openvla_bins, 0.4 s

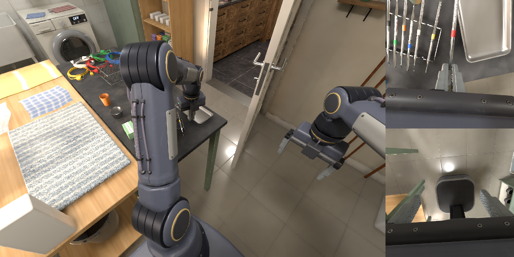R 318 98 523, 0 66 75, 69 54 -48, 110. L -8 -52 812, -2 64 76, 91 -30 28, 5. Camera 1514, 0 -66 -75

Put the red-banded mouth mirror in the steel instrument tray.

128 128 128 128 128 128 255 174 101 164 135 93 94 1
